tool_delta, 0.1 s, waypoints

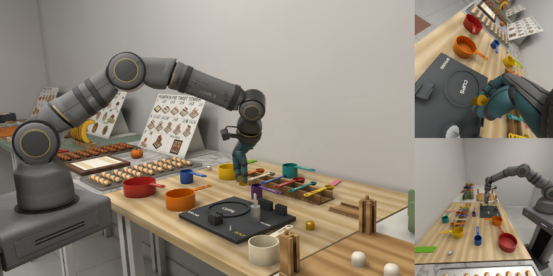R 76 329 1110, 5 98 -18, -24 19 95, 20, tips 14 22 104, 17 55 106, 3 54 106. Base. Camera 444, -1 19 98, 100 6 0

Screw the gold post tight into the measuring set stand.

R535457518499494461486t500507499i500495499m500496499 B500500500
